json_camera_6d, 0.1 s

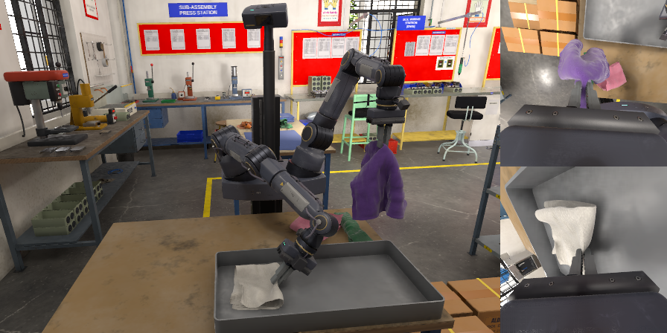R 78 342 967, -61 78 13, 78 58 23, 4. L 452 -77 1100, 3 95 32, -99 6 -8, 9. Base. Camera 665, -3 -95 -32
{"right": {"position": [0.078, 0.342, 0.967], "rotation": [-0.104, -0.245, 0.964, 0.782, 0.579, 0.232], "gripper": 0.004}, "left": {"position": [0.452, -0.077, 1.100], "rotation": [0.097, 0.319, -0.943, -0.995, 0.061, -0.081], "gripper": 0.009}, "base": [0.000, 0.000, 0.000]}

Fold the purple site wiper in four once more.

{"right": {"position": [0.077, 0.343, 0.967], "rotation": [-0.105, -0.249, 0.963, 0.776, 0.585, 0.236], "gripper": 0.000}, "left": {"position": [0.452, -0.077, 1.100], "rotation": [0.097, 0.319, -0.943, -0.995, 0.062, -0.081], "gripper": 0.005}, "base": [0.000, 0.000, 0.000]}
